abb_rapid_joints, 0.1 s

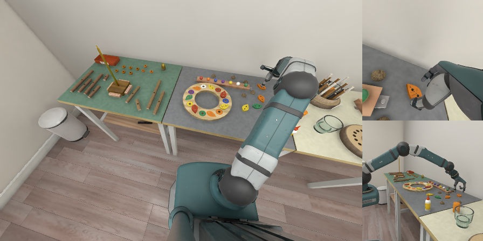R joints 29 50 65 28 7, 717 -335 45, 5 6 -100, 82 -57 0, 33, tips 15 14 125, 15 80 125, 6 43 74. Torso joints 470. Base. Camera 9 178 628, 53 4 -85, 7 -100 0
MoveAbsJ [28.5,49.7,64.9,28.0,7.4], vmax, fine, tool0;
g_MoveTo 33.3;
Set_thumb [15.1,13.6,124.5];
Set_index [15.2,80.5,125.2];
Set_middle [6.1,43.2,74.0];
Set_torso [470.4];
Set_base [0.0,0.0,0.0];

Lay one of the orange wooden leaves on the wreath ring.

MoveAbsJ [28.8,50.3,65.4,26.8,7.4], vmax, fine, tool0;
g_MoveTo 33.7;
Set_thumb [15.2,13.2,124.5];
Set_index [15.3,79.8,125.3];
Set_middle [6.1,43.3,73.5];
